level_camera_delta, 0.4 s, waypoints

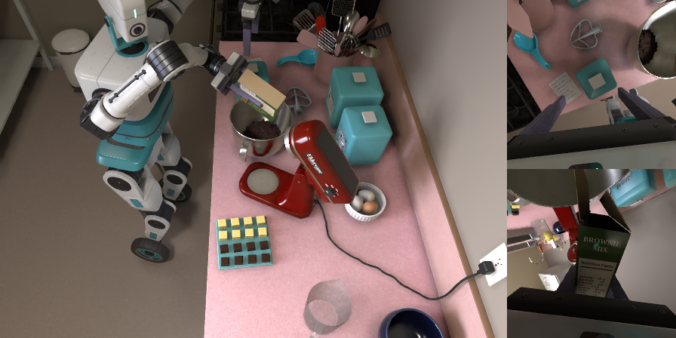R 61 860 868, 77 6 -63, 57 -48 66, 45. L 20 920 1215, 0 100 0, -21 0 -98, 128. Base. Camera 1186, 3 82 57, 100 -3 0

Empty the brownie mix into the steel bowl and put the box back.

R496530504501499500498 L497499499500500500500 B500500500
